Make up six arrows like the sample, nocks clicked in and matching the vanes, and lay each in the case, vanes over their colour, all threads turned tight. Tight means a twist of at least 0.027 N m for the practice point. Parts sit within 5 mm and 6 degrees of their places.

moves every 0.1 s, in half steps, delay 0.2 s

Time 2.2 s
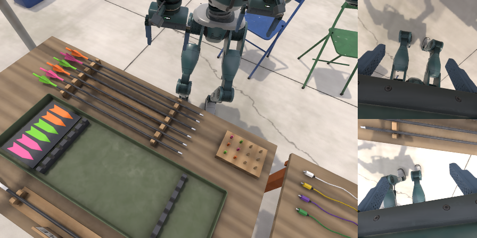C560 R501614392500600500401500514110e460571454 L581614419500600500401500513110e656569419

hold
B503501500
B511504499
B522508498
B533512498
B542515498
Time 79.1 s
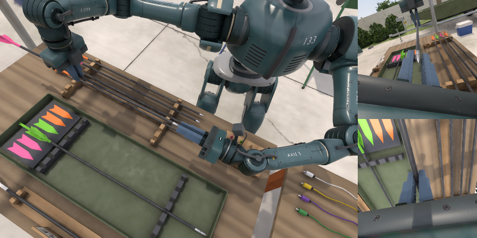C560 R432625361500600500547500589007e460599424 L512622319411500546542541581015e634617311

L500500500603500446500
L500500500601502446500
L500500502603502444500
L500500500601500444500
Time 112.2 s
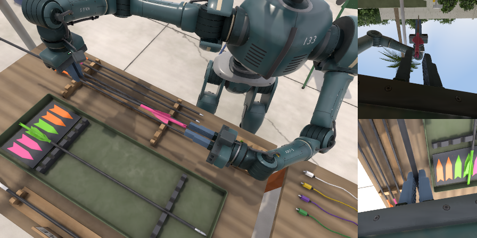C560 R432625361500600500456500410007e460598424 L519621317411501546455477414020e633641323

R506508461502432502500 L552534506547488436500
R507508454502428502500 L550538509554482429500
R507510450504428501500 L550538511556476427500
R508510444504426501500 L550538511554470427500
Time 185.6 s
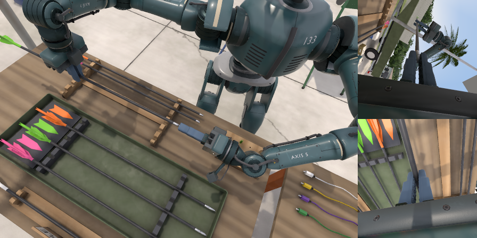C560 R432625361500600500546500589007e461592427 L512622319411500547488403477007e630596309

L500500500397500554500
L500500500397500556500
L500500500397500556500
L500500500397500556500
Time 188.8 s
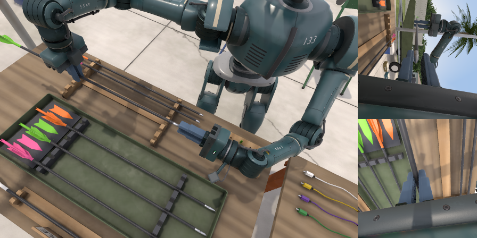C560 R432625361500600500546500589007e461592427 L512622319411500546506401511015e625643327

hold
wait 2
L500500500543500477500
L500500500588500452500
L500500500601500446500e513482480
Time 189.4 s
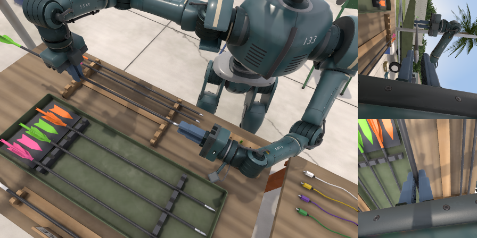C560 R432625361500600500546500589007e461592427 L512622319411500546506401511015e625644327

L500500500603500446500
L500500500603500444500
L500500500603500444500
L500500500603500446500
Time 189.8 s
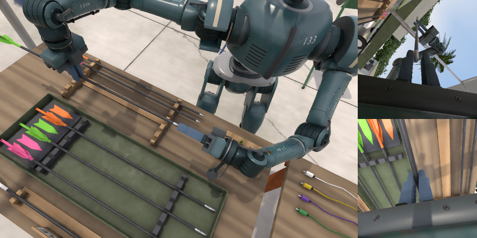C560 R432625361500600500546500589007e461592427 L512622319411500546471423444015e627640324

L500500500605500446500
L502500498605500444500
L500500500603500444500
L500500500603500446500
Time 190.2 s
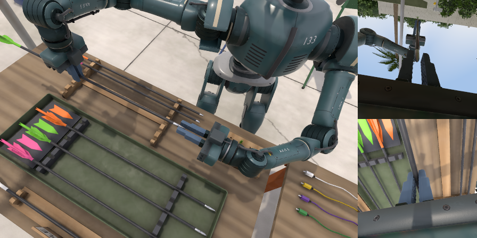C560 R432625361500600500546500589007e461592427 L512622319411500546454502411015e630636320

L500500500601500446500
L500500500603500444500
L500500500603500444500
L500500500603500446500
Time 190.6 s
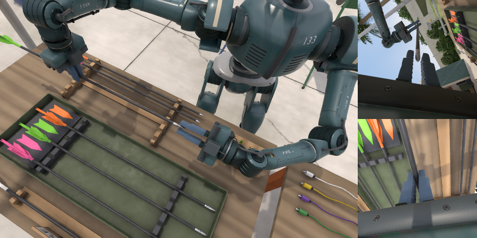C560 R432625361500600500546500589007e461592427 L512622319411500546472579446015e632631317

L502500500603500446500
L500500500603500446500
L500500500603500444500e506458485
L500500500601502444500
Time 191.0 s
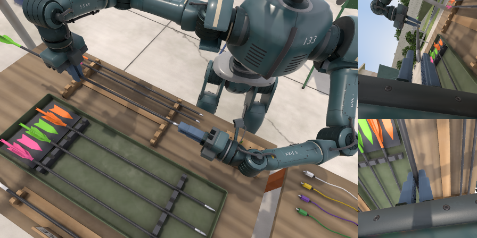C560 R432625361500600500546500589007e461592427 L512622319411500546511597522015e634624313

L500500500601502446500
L500500500601500446500
L500500500603500444500
L500500500603500444500
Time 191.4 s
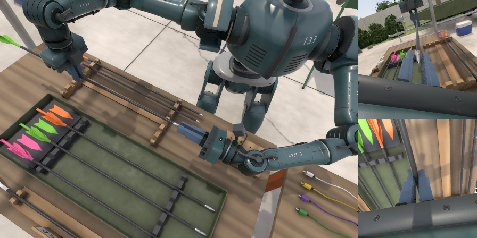C560 R432625361500600500546500589007e461592427 L512622319412500547542542580015e634616311

L500500500603500446500
L500500500603500446500
L500500500603500444500
L500498500601500446500
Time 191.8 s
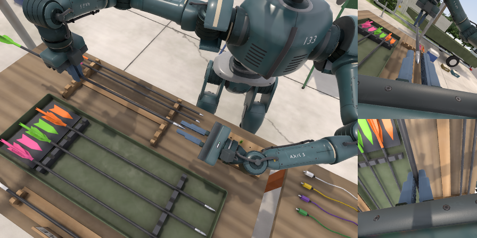C560 R432625361500600500546500589007e461592427 L512622319411500546541455579015e633608309

L500498502603502446500
L500500502603502446500
L500500500595500449485
L500500500558500469500
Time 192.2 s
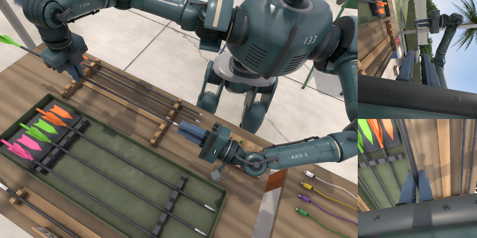C560 R432625361500600500546500589007e461592427 L512622319412500547510402518015e632600308

L500500500519500489500
hold
hold
hold
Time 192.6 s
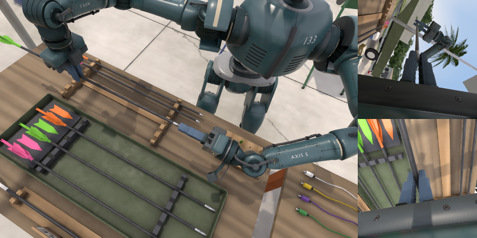C560 R432625361500600500546500589007e461592427 L512622319411500546485405472007e630596309

L500500500455500525500
L500500500412500548500
L500500500399500554500
L500500500399500554500
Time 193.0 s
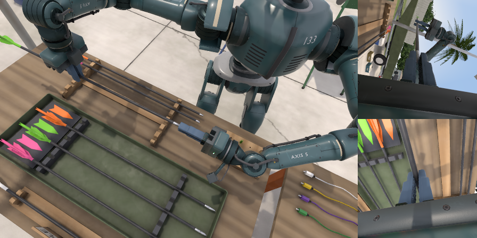C560 R432625361500600500546500589007e461592427 L512622319411500547498400496007e631597309

L500500500397500556500
L500500500397500556500
L500500500397500556500
L500500500397500556500
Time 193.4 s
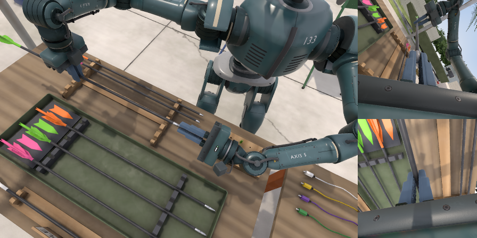C560 R432625361500600500546500589007e461592427 L512622319412500547535434566007e633605309

L500500500399500556500
L500500500397500556500
L500500500399500554500
L500500500397500556500
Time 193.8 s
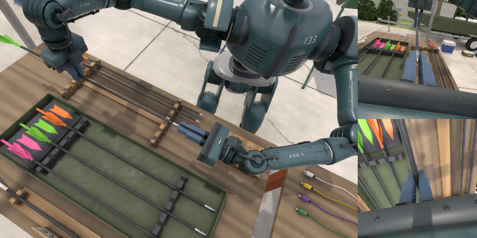C560 R432625361500600500547500588007e461592427 L512622319411500547546517587007e634613310

L498500500397500556500e498532510
L498500500397500556500
L500498502397500556500
L500500502397500556500
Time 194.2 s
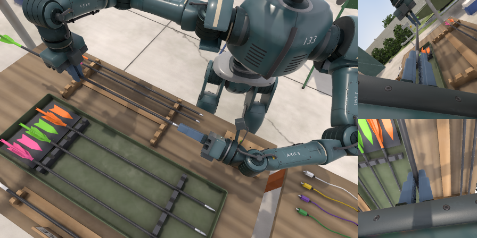C560 R432625361500600500547500588007e461592427 L512622319411500546523588543007e634621312

L500500502397500556500
L498500500399500554500
L498500500397500554500
L500500500397500556500
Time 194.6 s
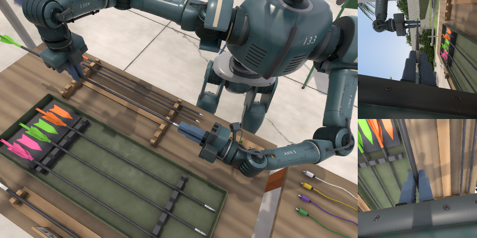C560 R432625361500600500547500588007e461592427 L512622319411500546483593466007e633628315

L500500500399500556500
L498498500397500556500
L498498500397500556500
L498500502397500556500
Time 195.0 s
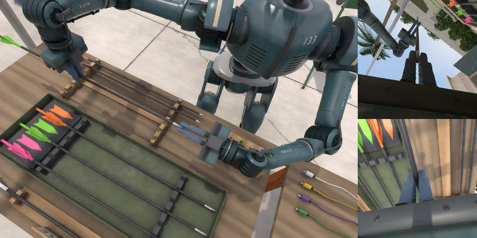C560 R432625361500600500547500588007e461592427 L512622319411500546456528415007e631635319

L500500502397500554500
L500500500399500554500
L498500500399500556500
L498500500397500556500
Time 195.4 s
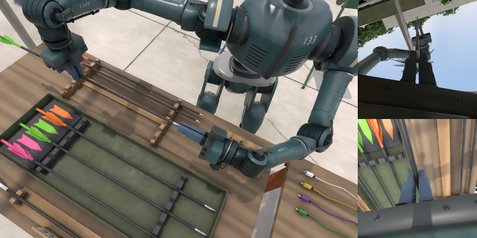C560 R432625361501600500546500589007e461592427 L512622319411500546462442428007e628639323

L500500502395500556500
L500498502405500551510
L498500500442500531508
L498500500481500511500
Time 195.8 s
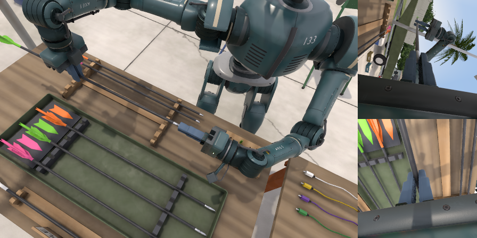C560 R432625361500600500546500589007e461592427 L512622319411500546497400494007e625643326

hold
hold
hold
L500500500543500475500
L500500500588500452500e513484482
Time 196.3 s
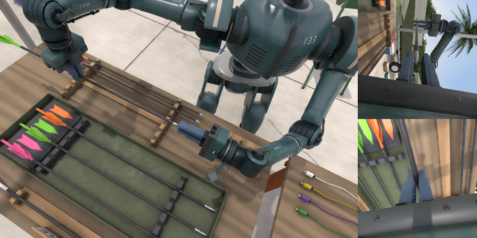C560 R432625361500600500546500589007e461592427 L512622319411500546506401511015e624644328

L502500500603500446500
L502500500603500446500
L500500500603500446500
L500500500603500444500
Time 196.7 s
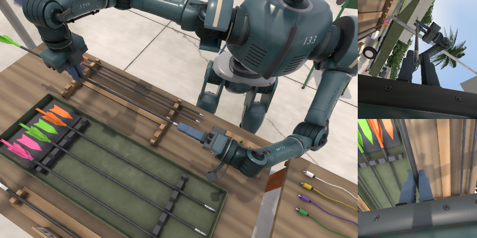C560 R432625361500600500546500589007e461592427 L512622319411500546479411460015e627641325

L500500500603502444500
L500500500603500446500
L500500498603500446500
L500500500603500446500
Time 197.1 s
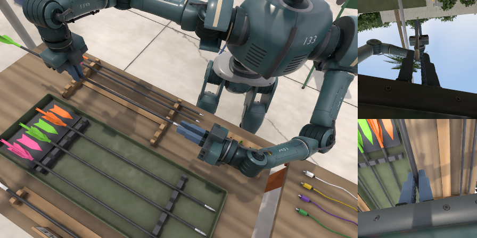C560 R432625361500600500546500589007e461592427 L512622320412500547454480414015e629637321

L500500500603500444500
L500500500603500444500
L502500500603500446500
L500500500603500446500
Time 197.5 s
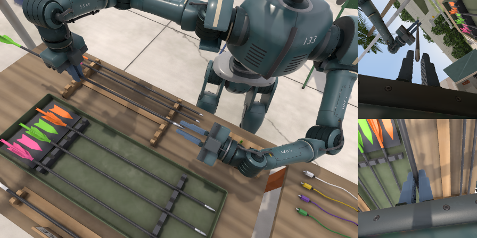C560 R432625361500600500546500589007e461592427 L512622319411500546464564432015e631633318

L500500500603500444500
L500500500601500444500
L500500500603500444500e506460483
L500500500603502446500
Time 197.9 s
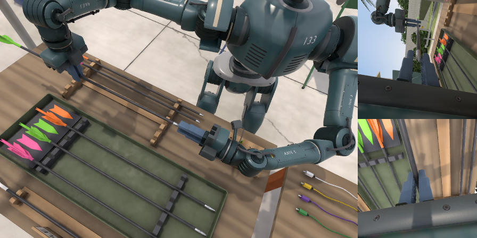C560 R432625361500600500546500589007e461592427 L512622319411500546501600502015e633626314

L500500500603500446500
L500500500603500444500
L502500500601500446500
L500500500601500446500
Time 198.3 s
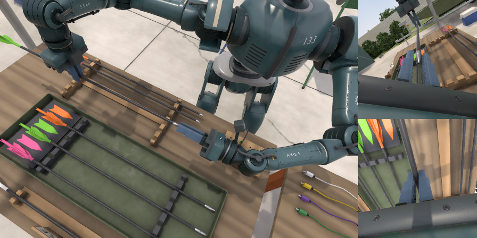C560 R432625361500600500546500589007e461592427 L512622319411500546537561571015e634618311

L500500500603502444500
L500500500603502444500
L500500500603500444500
L500500502603500446500
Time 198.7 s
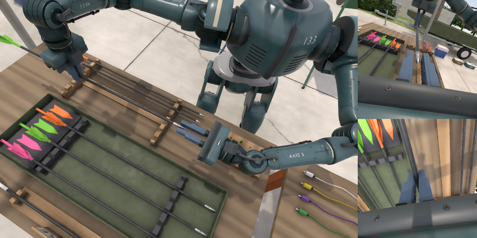C560 R432625361500600500546500589007e461592427 L512622319412500547545476586015e633611309

L500500502603500446500
L500500500603500444500
L500498500603500444500
L500500500595500449495
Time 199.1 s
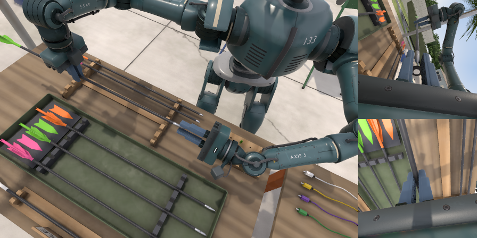C560 R432625361500600500546500589007e461592427 L512622319411500547519409537015e632603309

L500500500558500469500
L500500500519500491497
hold
L500500500500500500497
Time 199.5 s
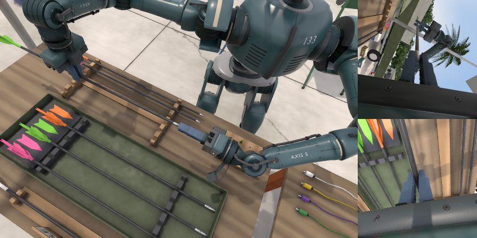C560 R432625361500600500546500589007e461592427 L512622319411500546486405473009e630596309

hold
hold
hold
L500500500457500523500
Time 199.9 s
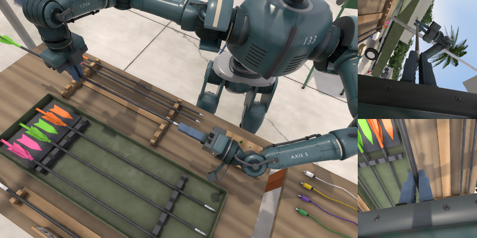C560 R432625361500600500546500589007e461592427 L512622319411500546485405472007e630597309

L500500500414500547500
L500500500399500554500
L500500500399500554500
L500500500399500554500
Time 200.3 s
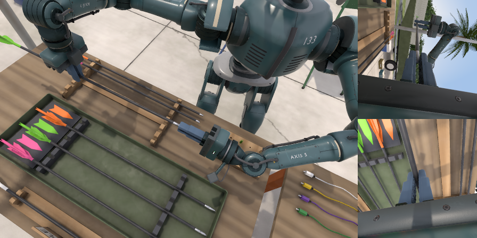C560 R432625361500600500546500589007e461592427 L512622319412500547507401513007e631600309

L500500500401500554500
L500500500399500554500
L498500500399500556500
L500500500401500554500
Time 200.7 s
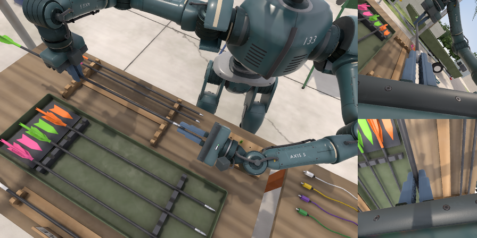C560 R432625361500600500546500589007e461592427 L512622319412500547540449576007e633607309

L500500500399500554500
L500500500401500554500
L498500500401500554500
L498500502399500556500
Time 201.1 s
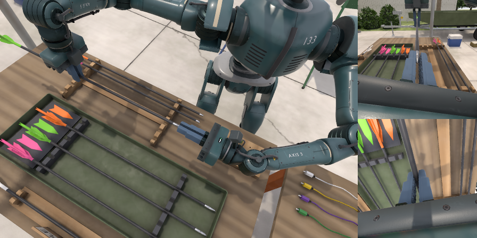C560 R432625361500600500547500588007e461592427 L512622319412500547544534583007e634615310

R500500500 L500500502399500556500e498530510
L500500500399500554500
L498498500399500554500
L498500500401500554500
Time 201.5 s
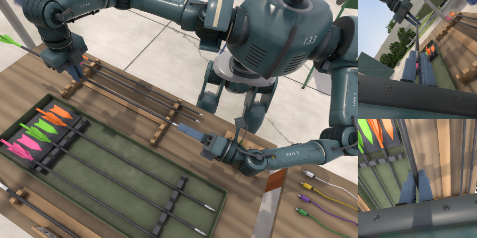C560 R432625361500600500547500588007e461592427 L512622319411500546516594529007e634622313

L500500500401500554500
L500500502399500556500
L500500500399500556500
L498500500399500554500
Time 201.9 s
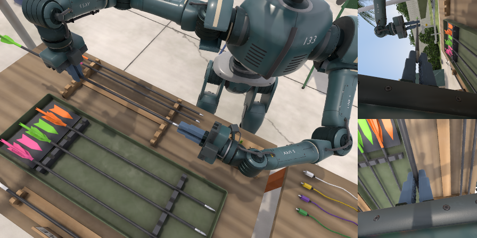C560 R432625361501600500547500588007e461592427 L512622319411500546477586455007e632629316

L498498500399500554500
L500500502399500556500
L500500500401500554500
L498498500399500554500
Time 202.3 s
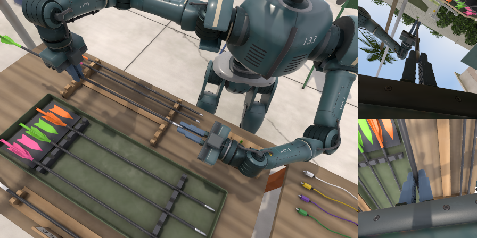C560 R432625361501600500547500588007e461592427 L512622319411500546454515412007e630635320

L498500500399500554500
L498500502399500554500
L500500500407500551500
L500500500442502531500
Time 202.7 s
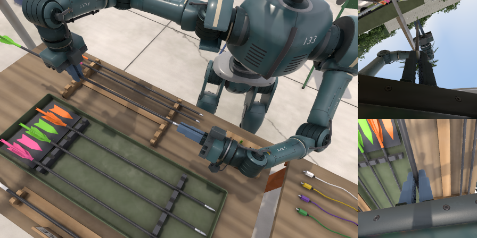C560 R432625361500600500546500589007e461592427 L512622319411500546465434434007e627640323

L498500500479500511500
hold
hold
L500500500500500500513
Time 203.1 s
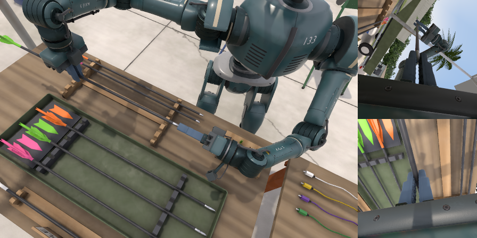C560 R432625361500600500547500588007e461592427 L512622319411500546480409462007e626642325

hold
hold
hold
L502500500
